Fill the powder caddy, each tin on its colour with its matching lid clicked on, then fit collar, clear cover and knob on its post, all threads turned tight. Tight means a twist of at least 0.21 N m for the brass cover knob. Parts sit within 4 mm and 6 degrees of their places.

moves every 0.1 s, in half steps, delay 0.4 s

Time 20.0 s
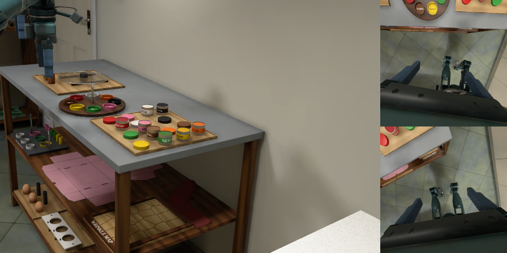C521 R407575530500600499542499409110e400533457 L368563596500600500541500409110e298530612

hold
R500494500 L500494500
R500482500e500482500 L500482500e500482500
R500466500e500464500 L500466500e500464500
R500452500e500454500 L500452500e500454500
R500446500e497454501 L500446500e501452496
R500450500e499456502 L500450500e501454498
R500458500e500458500 L500458500e500458500
R500462500e500460500 L500462500e499460502
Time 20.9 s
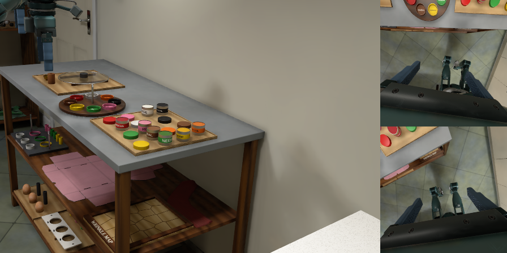C521 R407570530500600499542499409110e400529457 L368558596500600500541500409110e298526612

R500470500e503460499 L500470500e499462504
R500484500e503474497 L500484500e499476504
hold
hold
hold
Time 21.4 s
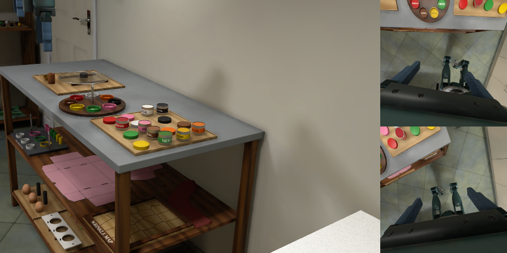C521 R407557531500600499542499409110e400516457 L368545596500600500541500409110e298513612

hold
hold
B506499496
B516496487
B529492477
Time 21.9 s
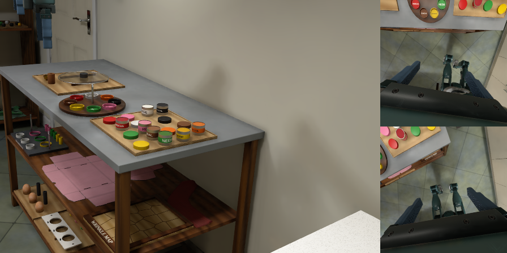C521 R407557530500600499542499409110e400515457 L368544596500600500541500409110e298512612

B540488468
B550485461
B557482455
L503500499 B561481452
B563481450
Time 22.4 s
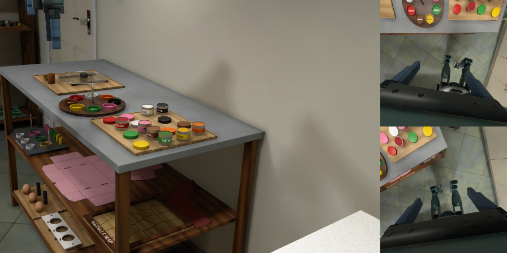C521 R417557527501600499538499407110e405514455 L380544595501600500536500407110e308512614

B562481451
B558482454
B552484459
B543487466
B533490474
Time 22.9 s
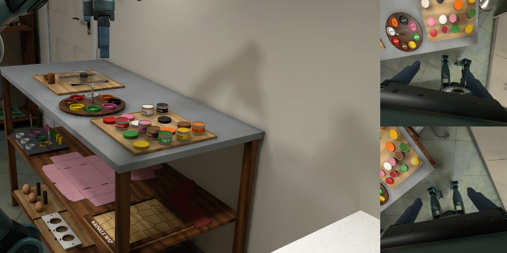C521 R452557511500600499521499402110e427514442 L428544584500600500520500402110e357512615

B521494483
hold
hold
hold
L492520510500496500500 B501500499
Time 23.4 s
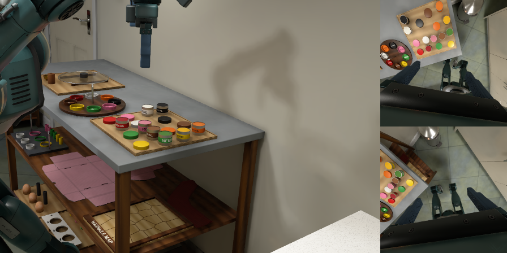C521 R478557494500600499508499400110e445515427 L463544569500600500507500400110e403512608

L489544522500492500500
L479566535500488500500
L472578543500484500486
L468586547500480500500
L471588546500480500477
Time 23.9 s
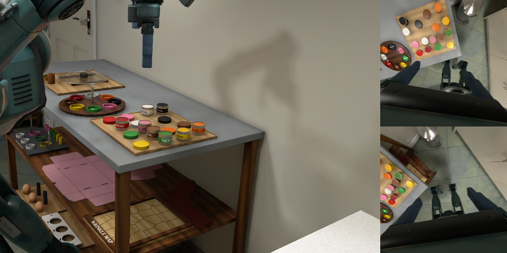C521 R478557494500600499508499400110e445514427 L462549571500600500509500400110e402514611

L471590546500480500500
L469590546500480500482e470578548
L468588547500480500500
L470590548500480500485
L471588546502480501500
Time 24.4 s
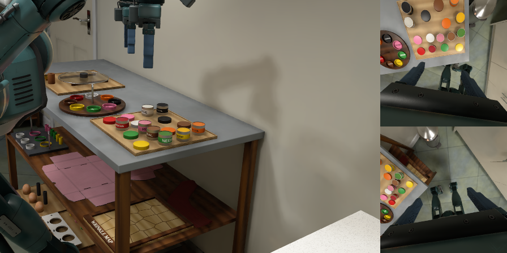C521 R478557494500600499508499400110e445514427 L456569582500600500524500403084e395524622

L469588546502480501500
L469588546500480500500
L469590546500480500500
L471592546500480500500e461646489
L471588546502480501500e447608481
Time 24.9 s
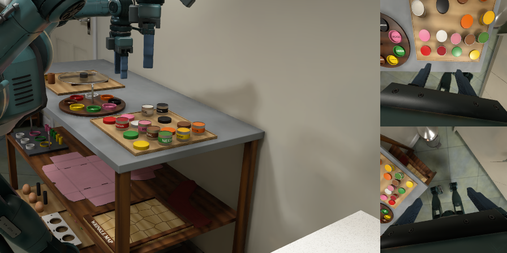C521 R478557494500600499508499400110e446515427 L447592594500600500542500409060e386548633

L469580546502480501500e437566479
L474568539502484501500e445536482
L482550529502488501500e459510490
L491534518e474498496
L494516509500496500500e486496498
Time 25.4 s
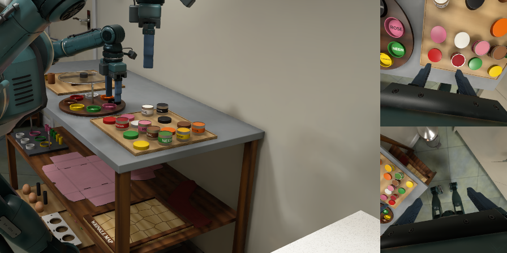C521 R478557494500600499508499400110e445515427 L439618607501600500559499419060e372587632

hold
L500500500
hold
hold
hold
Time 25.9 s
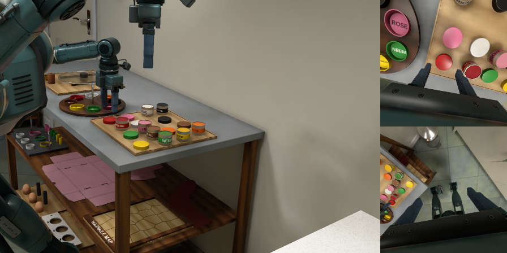C521 R478557494500600499508499400110e446514427 L436626612501600500564500423060e365588630

hold
L503512503
L505526504
L503538503
L502542501
L500538500
L500530500
L500518500
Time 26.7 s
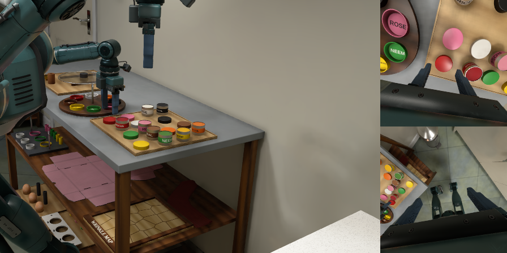C521 R478557494500600499508499400110e445514427 L437629612500600500564500423060e365589630

L500508500
hold
hold
L500500500500500500479
hold
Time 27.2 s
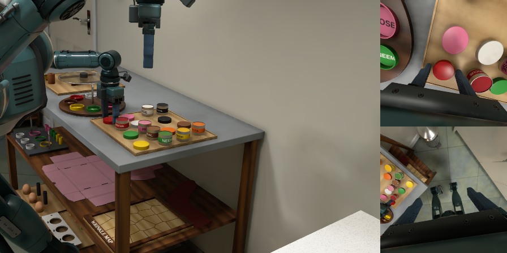C521 R478557494500600499508499400110e445514427 L437637612500600500564500423060e364589630

hold
hold
hold
hold
L501476496
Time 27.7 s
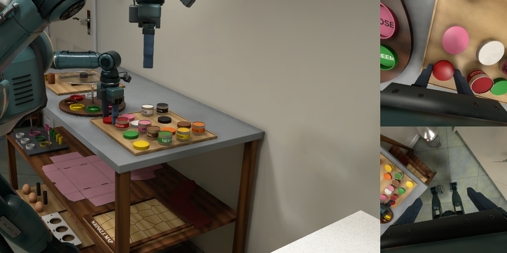C521 R478557494500600499508499400110e446514427 L437637612500600500564500423051e364589630

L508450490499498502500
L525436471500492500500
L542438450500486500500
L551452438500486500500
L551468438500486500500
L538482453498488499500
L526490467498492499500
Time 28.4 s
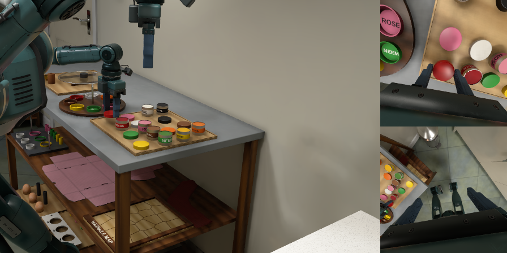C521 R478557494500600499508499400110e445514427 L440627608500600500567500426051e372581633

L513496484
hold
L503500499
hold
hold
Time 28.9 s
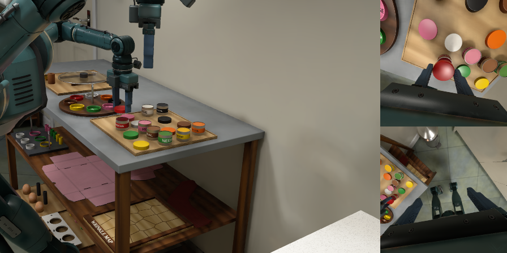C521 R478557494500600499508499400110e445514427 L450620596500600500574501433051e387559635

hold
hold
L498502506
L496506509
L497514507
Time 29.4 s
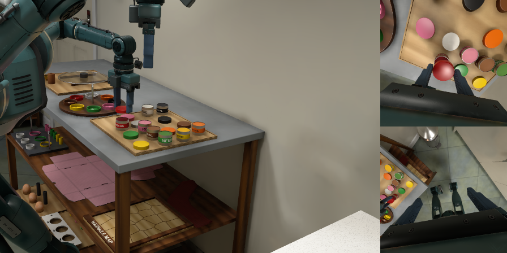C521 R478557494500600499508499400110e445514427 L450620596500600500574500433051e387559635

L499522504
L499532502
L499536502
L500532500
L500526500
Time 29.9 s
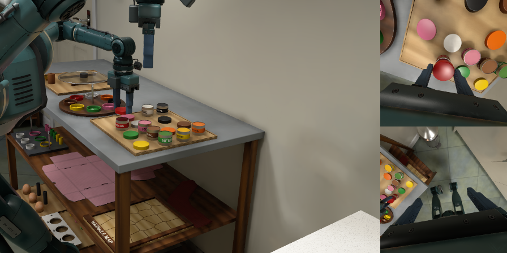C521 R478557494500600499508499400110e446514427 L450623597500600500574500433051e386561635

L500522500e504502500
L500522500e504508501
L500530500e507502499
L499536502
hold
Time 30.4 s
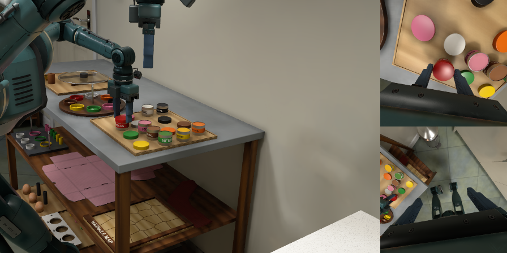C521 R478557494500600499508499400110e446515427 L450630597500600501574500433051e387560635

hold
hold
hold
L500510500
L500492500
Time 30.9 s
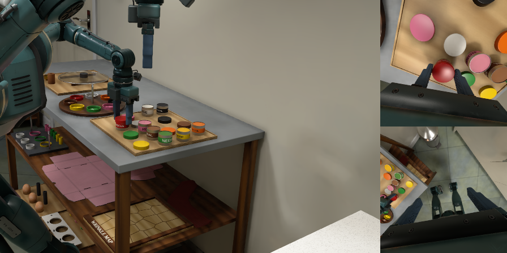C521 R478557493500600499508499400110e445515427 L450631597500600501574500433051e388560635

L500468500
L500444500
L498444499
L500460500
L500478500
hold
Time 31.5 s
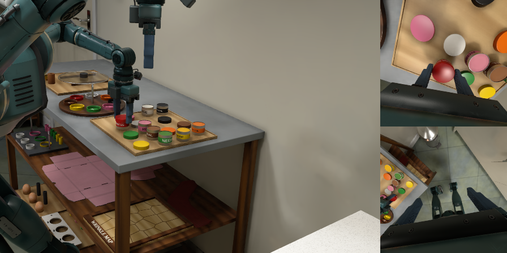C521 R478557494500600499508499400110e445515427 L450629597500600500574500433051e387561635

hold
hold
hold
hold
hold
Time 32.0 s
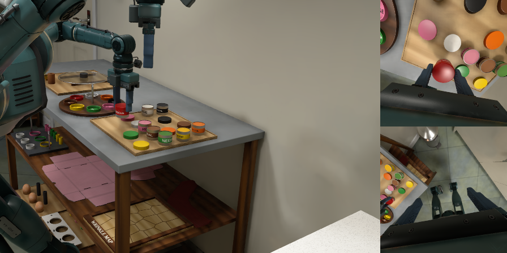C521 R478557494500600499508499400110e445515427 L450620597500600500574500433051e385561635

L481492525500498500500
L462486552500494500500e440596499
L446482571500492500500e423624488
L437480582502490501500e430608476
L433478585499490502500e429576473
L427480589501488503500e428538475
L427478589501488503500e431512479
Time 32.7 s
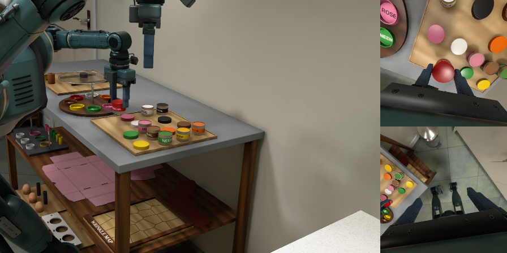C521 R478557494500600499508499400110e445515427 L445618604500600500576499435051e379571635

L429478590501488503500e434494482
L431476591502490501500e438480483
L431476591502490501500e442476483
L430476588502488501500e448472484
L432476589502488501500e458476485
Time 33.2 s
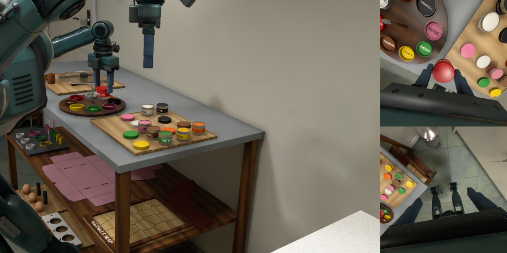C521 R478557494500600499508499400110e446514427 L427612626500600499582499442051e360589629

L431478591502490501500e468476489
L433482592502490501500e474484490
L434494590502488501500
L436506584502488501500
L450536560500490500500e493522491
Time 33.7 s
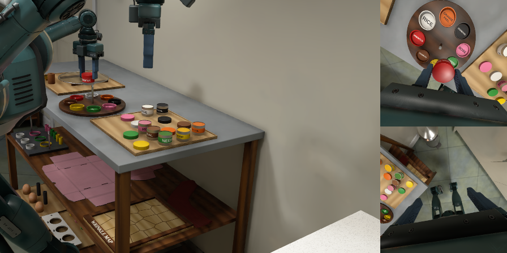C521 R478557494500600499508499400110e446514427 L407606652500600500588500452051e345582624

L472562532500492500500e498540488
L490562513501494503500e500536489
L498542506502496501500
L500520500
L501508498
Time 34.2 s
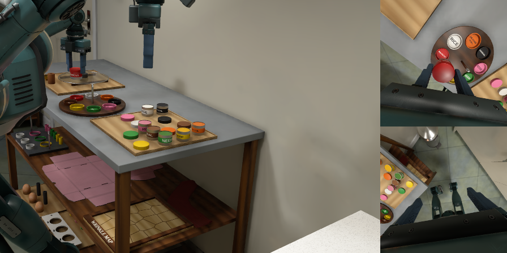C521 R478557494500600499508499400110e446514427 L394610668501600499591499460051e342583622

hold
hold
hold
hold
hold
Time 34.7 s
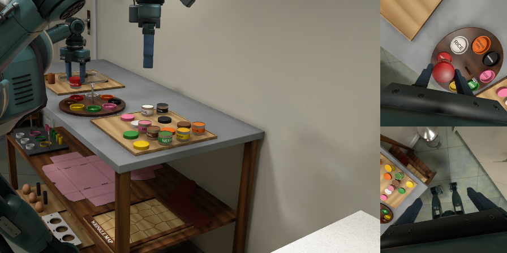C521 R478557494500600499508499400110e446514427 L393618669500600500592500462051e342588620

L503516503
L504532506
L503542503
L500540500
L500534500
L500528500e501514496
L500520500e504518495
L500514500e506518496
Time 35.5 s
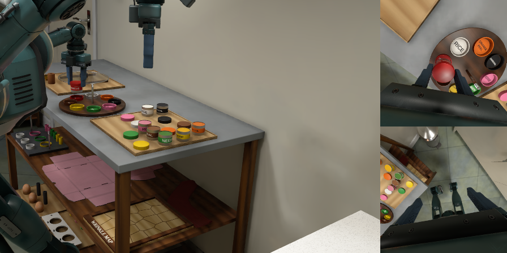C521 R478557494500600499508499400110e446514427 L394623670500600500592500462051e342590620

L500508500e505512498
hold
hold
L498504499499500502510
L500504500499500502509
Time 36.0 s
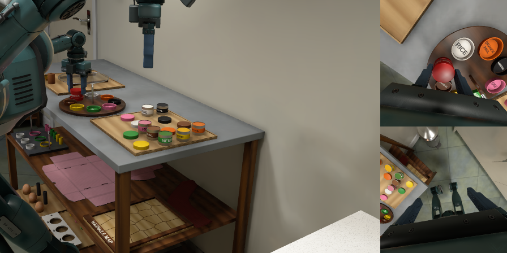C521 R478557494500600499508499400110e446514427 L394630670500600500592500462051e342593619

L500502500
hold
L500494500
L500474500
L500446500
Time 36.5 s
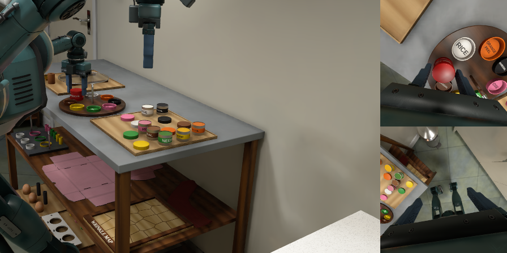C521 R478557494500600499508499400110e446514427 L394631670500600500592501462060e342594619

L500418500
L503402497e509460521
L519404486e502438522
L538424470500500500500e503434520
L559464450
